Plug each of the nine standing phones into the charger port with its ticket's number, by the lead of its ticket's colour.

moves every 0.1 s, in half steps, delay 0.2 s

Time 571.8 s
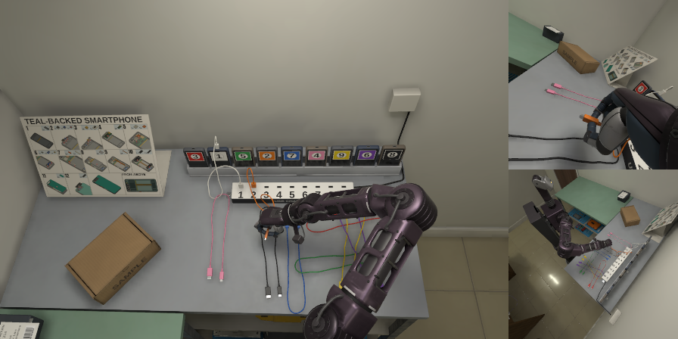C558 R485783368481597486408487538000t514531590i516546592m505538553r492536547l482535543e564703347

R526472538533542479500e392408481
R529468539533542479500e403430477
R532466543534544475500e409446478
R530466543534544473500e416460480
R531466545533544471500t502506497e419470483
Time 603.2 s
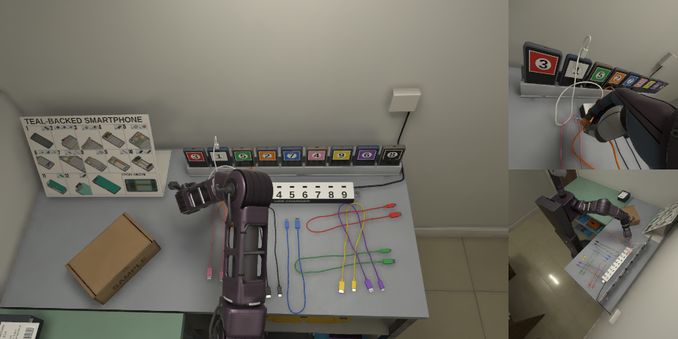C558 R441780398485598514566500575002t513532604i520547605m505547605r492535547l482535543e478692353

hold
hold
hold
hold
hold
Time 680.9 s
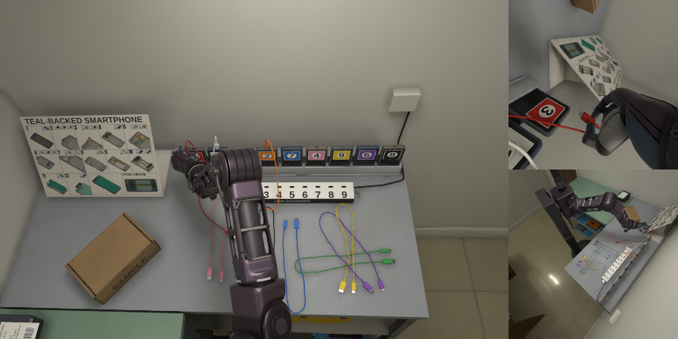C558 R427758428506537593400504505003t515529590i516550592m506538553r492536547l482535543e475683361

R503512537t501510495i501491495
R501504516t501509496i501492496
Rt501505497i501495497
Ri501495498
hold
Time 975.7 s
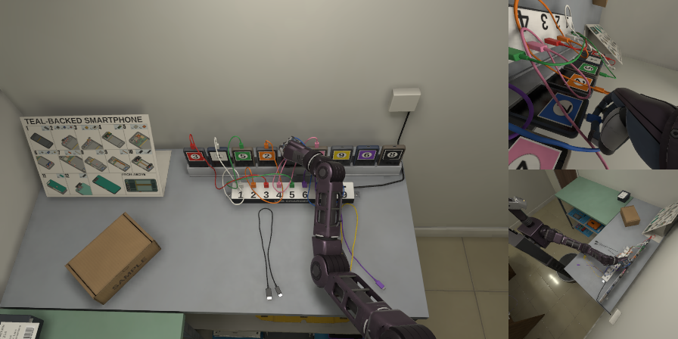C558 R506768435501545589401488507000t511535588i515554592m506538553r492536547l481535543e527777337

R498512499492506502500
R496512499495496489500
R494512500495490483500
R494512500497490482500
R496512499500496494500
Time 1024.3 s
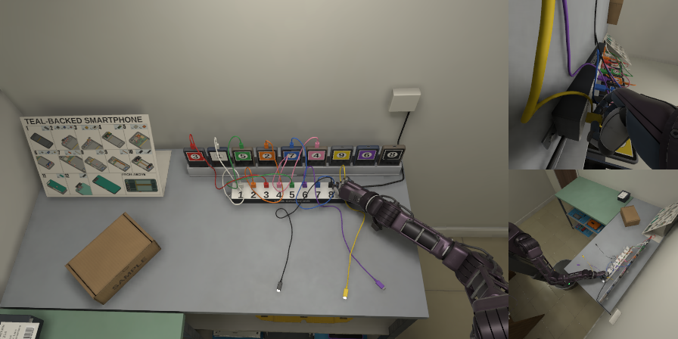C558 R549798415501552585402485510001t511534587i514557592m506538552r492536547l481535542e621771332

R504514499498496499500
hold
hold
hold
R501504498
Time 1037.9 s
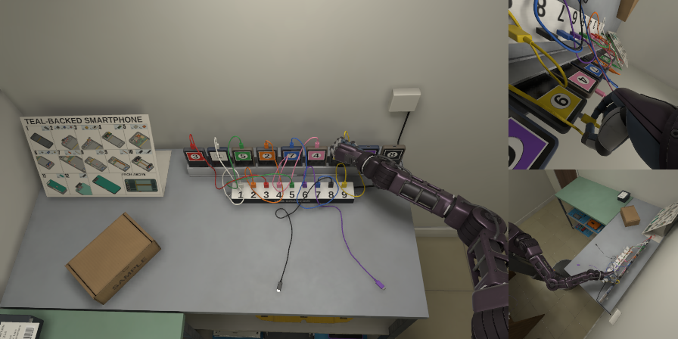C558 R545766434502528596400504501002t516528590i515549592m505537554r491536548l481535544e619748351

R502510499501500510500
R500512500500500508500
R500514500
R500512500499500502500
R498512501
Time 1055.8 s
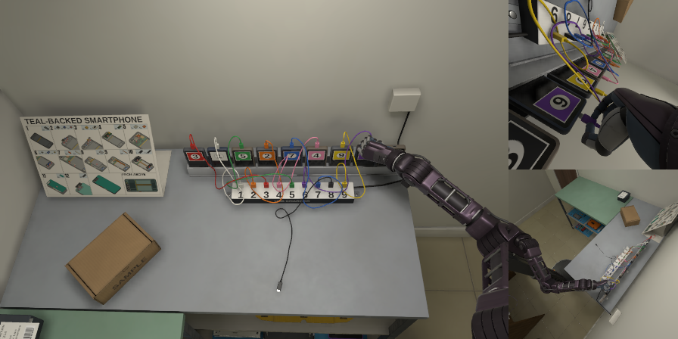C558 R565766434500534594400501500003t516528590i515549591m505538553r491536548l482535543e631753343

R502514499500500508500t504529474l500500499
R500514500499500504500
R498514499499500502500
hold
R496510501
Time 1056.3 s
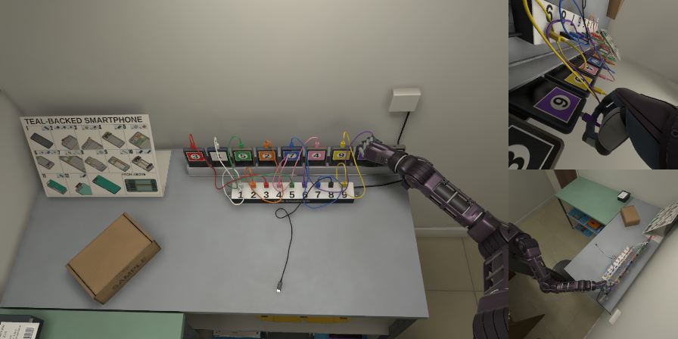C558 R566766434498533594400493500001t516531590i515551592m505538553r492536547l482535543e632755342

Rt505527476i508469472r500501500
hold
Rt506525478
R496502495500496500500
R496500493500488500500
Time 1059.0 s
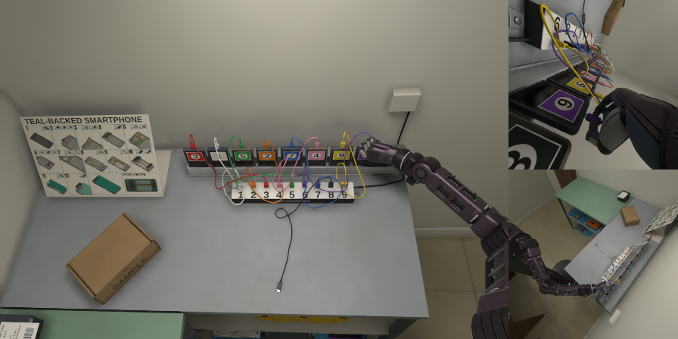C558 R565768434483534593401493485000t513534588i515552591m505538553r492536547l482535543e633752343

R499510496501506502500
R501512496499500502500
R501514496499492502500t508524480i509469471e499502498
R499514498500496500500e500498500
R499508496500502500500e502496501
hold
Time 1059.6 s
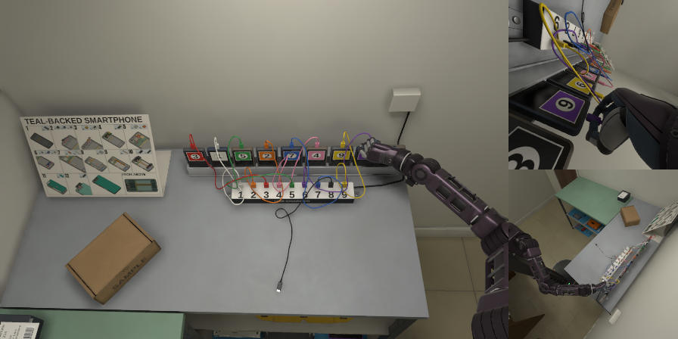C558 R565769434483533593402491485000t513534588i515552591m505538553r492536547l482535543e633752343

hold
hold
R499502496
R499496496e498504499
Re498506499
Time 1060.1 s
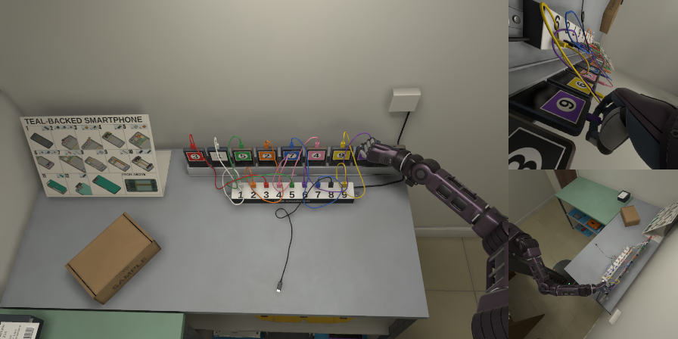C558 R565769434483533593401490486000t513534588i515552591m505538553r492536547l482535543e633751343

R499498496500502500500
Rt507524481i509469472
hold
hold
R497500497t504514492i504481489
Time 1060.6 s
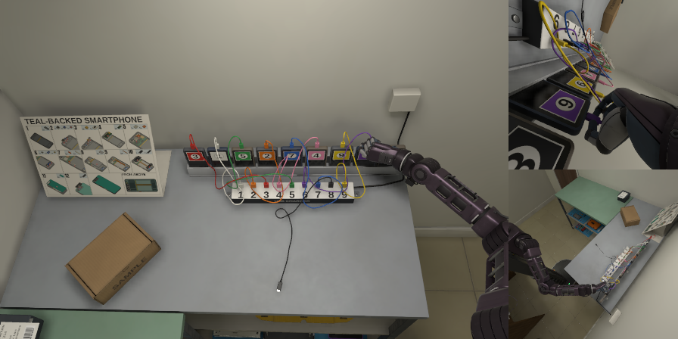C558 R566769435484533593401491487000t515534588i515552591m505538553r492536547l482535543e634751343

R495500497t499500500i500499500
Rt500498500i500502500
Rt500497499i499504499
Rt500491500i499506499m500499502r500500501l500500501
Rt500490501i499507500m500499506r500498505l500498504
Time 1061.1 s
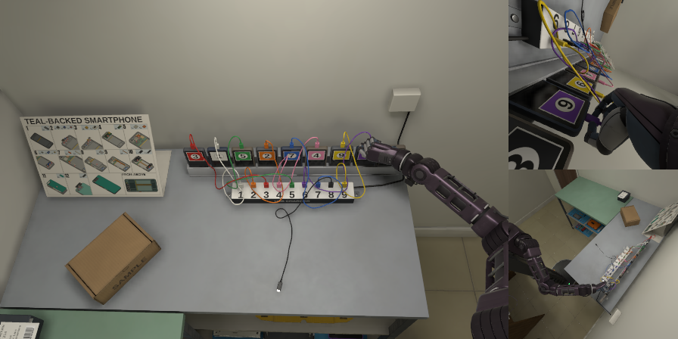C558 R565769435484533593401491487001t514532590i515552592m505538553r492536547l482535543e633751344

Ri499503501m500499507r500499503l500499503
Rt500497501i500499501r500498505l501499505
Rm500500504r500499504
R499494490t500503500i500497499r500499504l501499504e501506496
R501486475t502514495i503487494m500501500r500500501l500500501e508514485
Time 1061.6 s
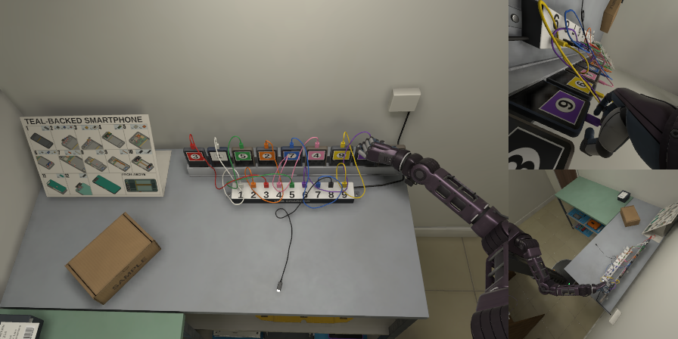C558 R565769435484533593401491487014t514521590i514559592m505536559r492535551l482534546e633751343

R501478449494500500500t501505499i501494498m500500501r500500501l500500501e518524471
R503470422485502500500t501513494i502488494m500500499r500500499l500500499e525532459
R502470399471504501500t499494503i498506504m500500502r500500501l500500501e524536455
R500476383454508501500m500500501
R480492381444508501500i498509504
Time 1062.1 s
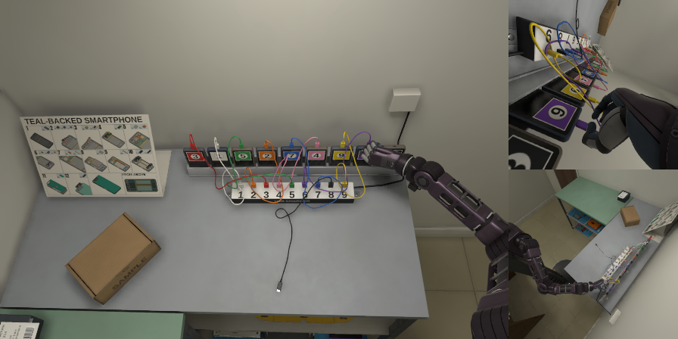C558 R566766426484537591401490487000t515531588i516548588m505536561r492534555l482533549e637756338

R452512385442510501500
R425530393444508501500i500501500
R409540402446508502500e451512523
R402542407448506501500e442510528
R400544407448506501500e433510527
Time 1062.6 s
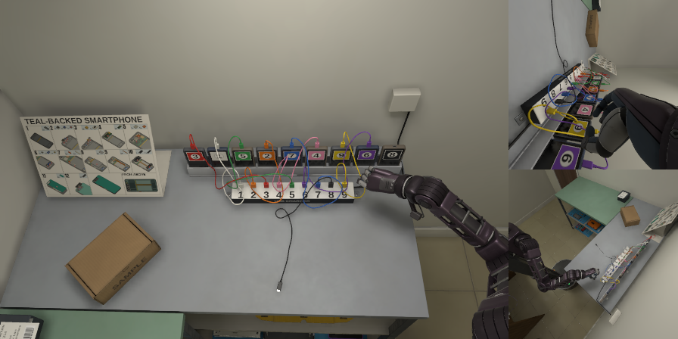C558 R559766398490571569401486500009t514524591i514556592m505536562r492534555l482533550e635762333

R398544406448506501500e440492535
R398546408448508501500e440484537
R401546409448508501500e441480539
R403546408448506501500e432490529
R403546408449506503500e425502515
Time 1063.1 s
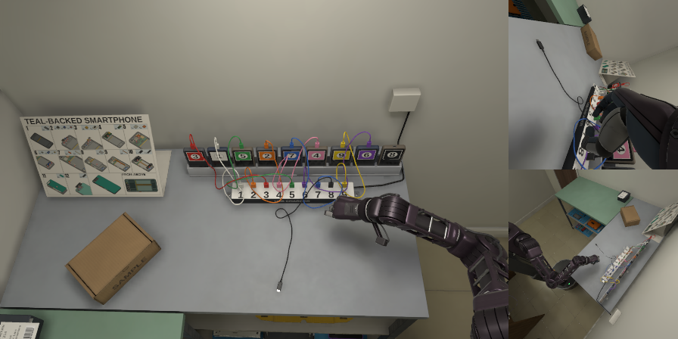C558 R535778375492594534402487512009t514524591i515555592m505536562r492534555l482533550e621762341

R403546408449508503500e418520498
R400546407449508503500e411530483
R400546407449508503500e410536471
R409548415453506502500e417536461
R421554426459506502500
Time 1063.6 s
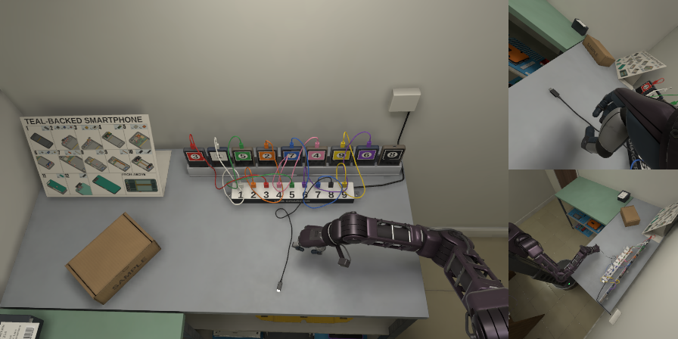C558 R512790352492599493403494523009t514524591i515555592m505536562r492534555l482533550e602764344

R444554446470504503500
R469550468
R490536488
R499518498
hold
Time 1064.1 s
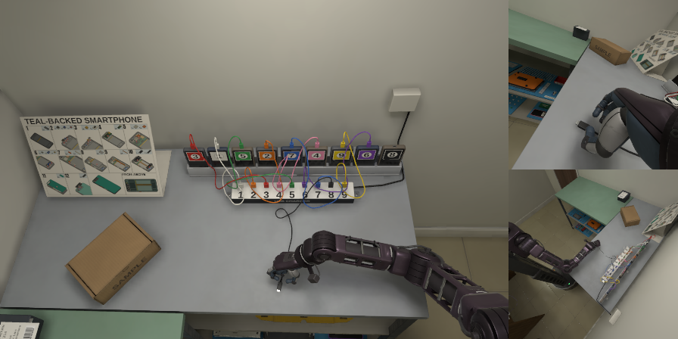C558 R495802336490593464404501528009t514524591i515555592m505536562r492534555l482533550e587771335

R501500498500500500500
hold
R499502498
R496510499
R492520500500502500500
R492526500
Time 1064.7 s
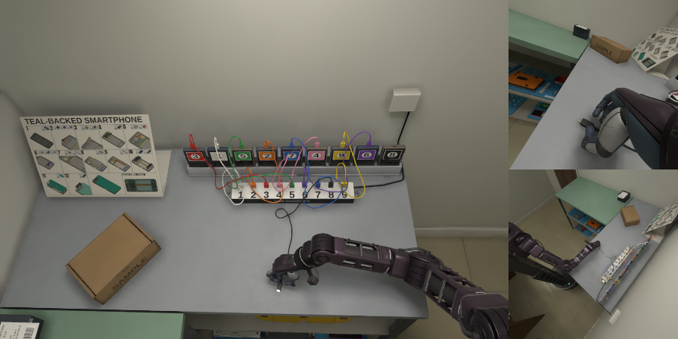C558 R494805336490593464404500528009t514524591i515555592m505536562r492534555l482533550e587772334

R494528500
R498526499
R499522498
R501514498500502500500
R501512498
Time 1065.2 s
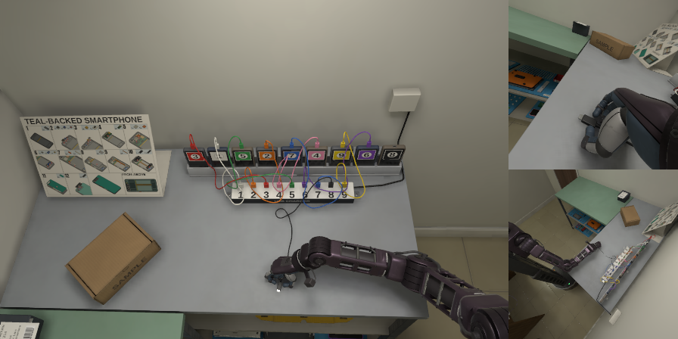C558 R493810337489593464404500529009t514524590i515555591m505536562r492534555l482533550e585773332

Rt500499501
Rt500498501
hold
Rt500504501i500496501
hold
Ri500496501
Ri500496501
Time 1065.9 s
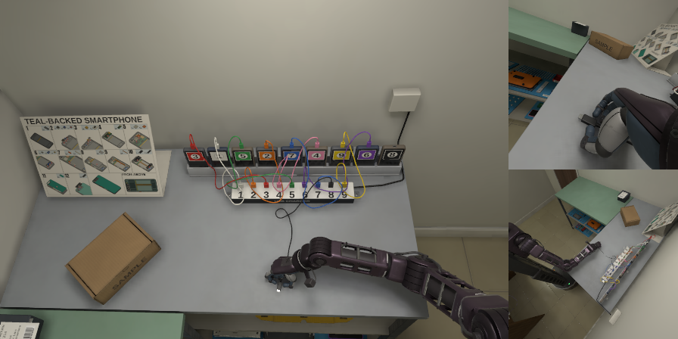C558 R493811337489593464404500529009t515524589i515554591m505536562r492534555l482533550e585774332

Ri500496501
Rt499497500i500500501
Rt499502499i500497499m500500499r500500499l500500499
Rt500506497i501494497m500500497r500500497l500500498
Rt500509497i501493496l501500498
Rt500508497m500500497l501500498
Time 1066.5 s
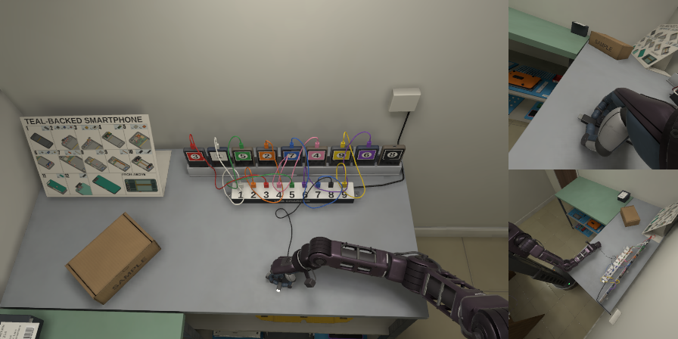C558 R493811337488593464404499529004t516527589i515550591m505536562r492534555l482533550e585774332

R503506497t500509497i502491497m500500497r500500498l501500498
R503500497r500500498
R501492498m500500497r500500498l500500498
R501480496
R501470496t501507497i500493496m500500497r500500498l500500498
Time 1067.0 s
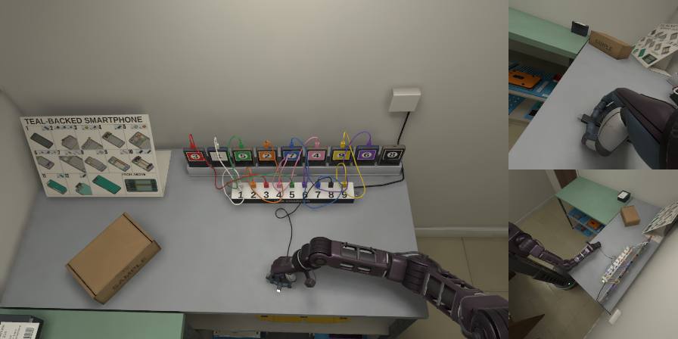C558 R493811337489593464404500529002t516528589i516549591m505536557r492534552l483533547e585774332

R501468498t500504498i499495497r500500498
R499474498t500503499i499496498m500501498l500501498
R500486500t501503499r500501499
Ri501497498
Rl500501499
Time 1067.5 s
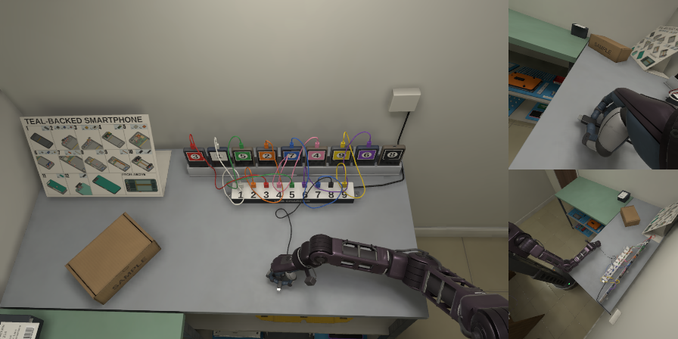C558 R493805337489593464404500529003t515528590i515549592m505537554r492534549l482533544e586772333

Rt501505499i501495498r499501499
hold
hold
hold
R501500498
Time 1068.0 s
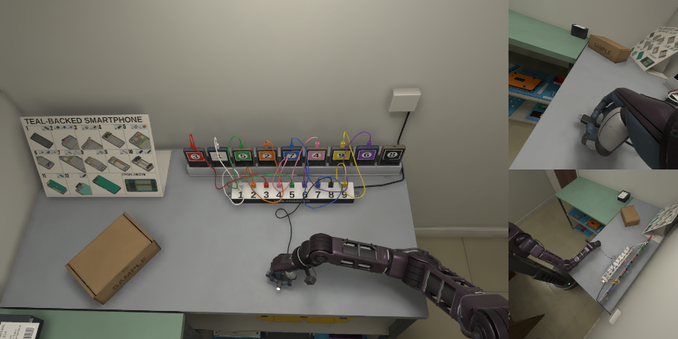C558 R493805337489593464404500529003t516528590i516549592m505537553r492535548l482535543e586772334

hold
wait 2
R509486503504498501500
R521472513508498500500
R542460527518498497500
R563456541526498496500
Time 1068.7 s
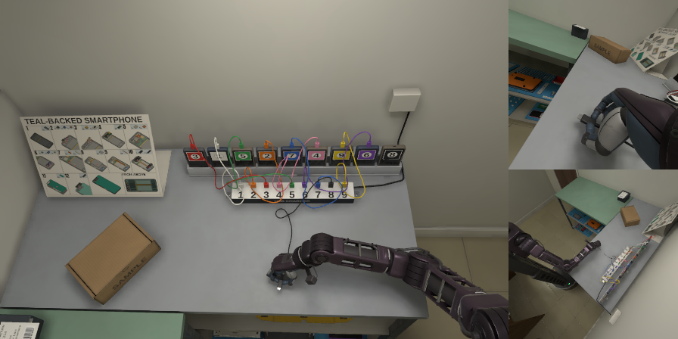C558 R494803337489593465404499529003t516528591i515549592m505537553r491535548l482535543e586772334

R586450555536496495500t500506497i501494497r500501500
R599450564542494493500t500507497
R605452568546492492500t500508496i501493496
R605452570546494492500t501509496i502491495e594454528
R603452571546494492500t501510495r500500499e594448521
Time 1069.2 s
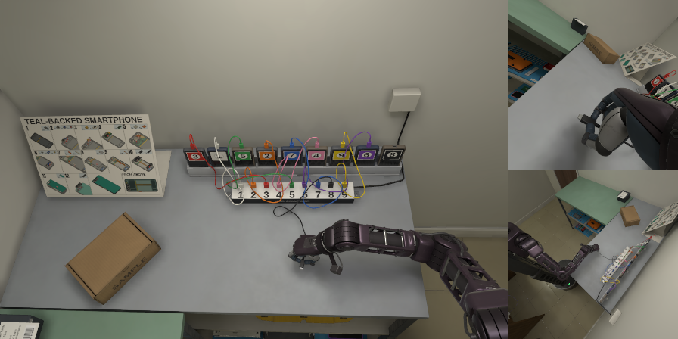C558 R513792351493599491403496525003t515528591i515549592m505537553r491536548l482535543e601765342

R603452571546494492500t501511495i502490494e595454509
R605452570546494492500
R605454570546494492500
R606454572548494492500e584488466
R606454572548496492500e579494457
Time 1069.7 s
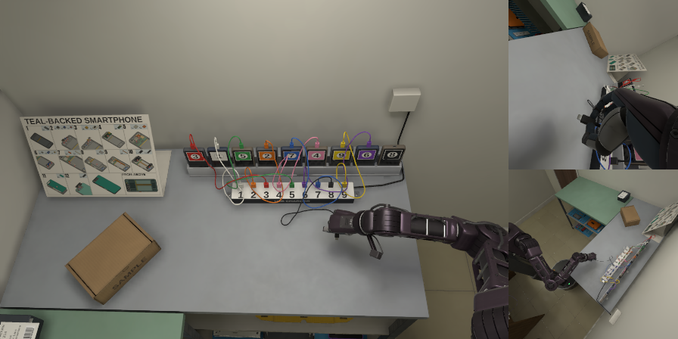C558 R538781369498596528402493518002t515528590i517549592m505537553r491536547l482535543e624755345

R606452572546496492500e565514445
R605452570546494492500e552526438
R605454570546494492500e546526438
R604456573548496492500e537522445
R597458579548496492500e528516456
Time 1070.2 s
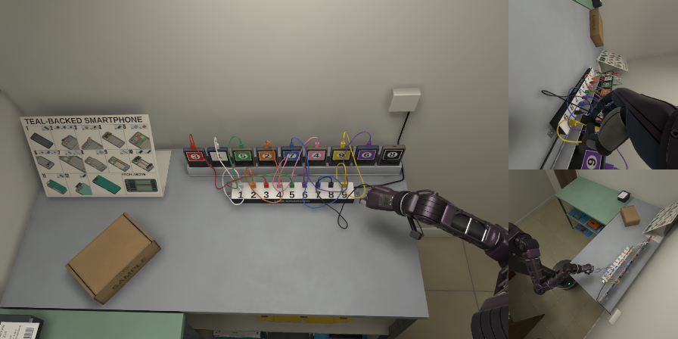C558 R564769388501578562401493510002t515528591i517549592m505537553r491536547l482535543e642756334

R586464589548496492500e514514471
R553482605544494493500e494502502
R524498620540496494500t502510495
R503508620534496494500
R497510607527498494500
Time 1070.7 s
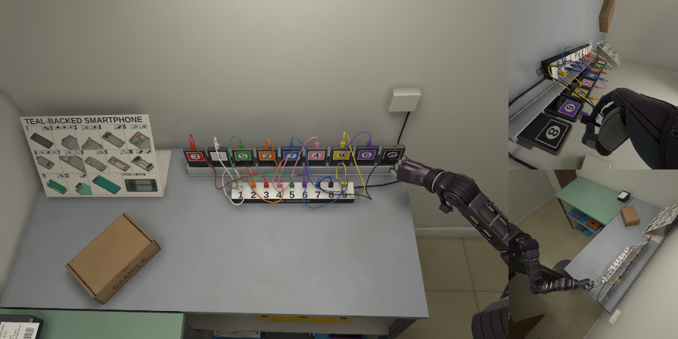C558 R584760411501550587400496503002t515528591i517549592m505537553r491536547l482535543e648759325

R497510580518498497500
R497508551e478488530
R497504524e482498516
Rt502509496
Rt501505497i499494496
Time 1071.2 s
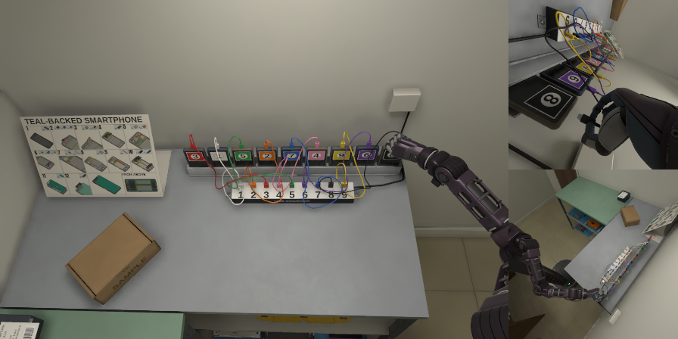C558 R585762433501536593400498501002t516528591i517549592m505537553r491536547l482535543e642753336

Rt500504498i499495497
Rt500505498
hold
hold
R494498495
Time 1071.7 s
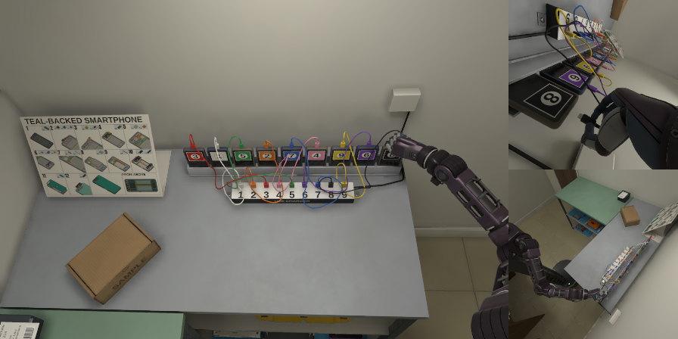C558 R585762433501536593400499501003t516528591i515549592m505537553r491536547l482535543e641754336

hold
R495498497
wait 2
R497500497
hold
R497500497499500498500
R499502498500500492500
R499508498499500490500
R497516497500500492500
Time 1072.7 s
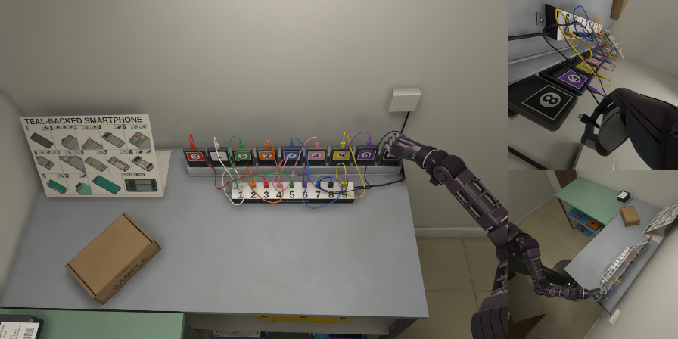C558 R584762433501536593400499501003t516528591i515549592m505537553r491536547l482535543e641754336

R497518497
R497510497499500498500
hold
hold
hold
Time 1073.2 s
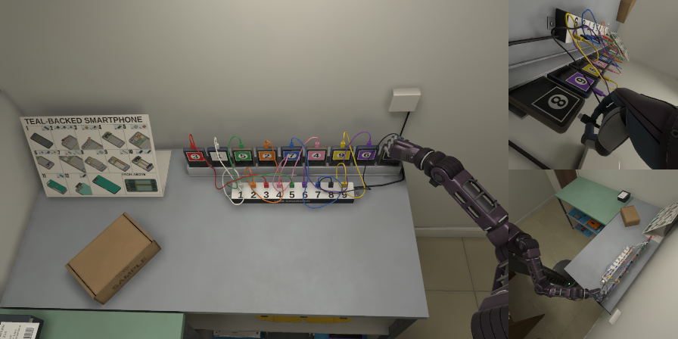C558 R584765433503536593400504501003t516528591i515549592m505537553r491536547l482535543e640754337

hold
R499502498
R499504498502498499500
R500506500
hold
R499504498
